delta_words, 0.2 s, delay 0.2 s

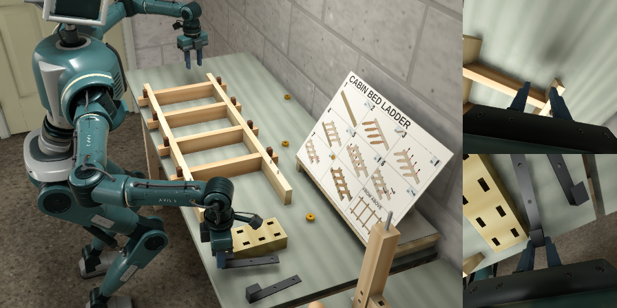R -27 908 779, 0 100 0, 13 0 -99, 21. L -146 851 1706, 0 100 0, 82 0 57, 39. Base. Camera 964, 0 60 80, 100 0 0

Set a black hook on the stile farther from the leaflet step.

R left 2 up 69 away 26 ccw 16 close 21 B500500500
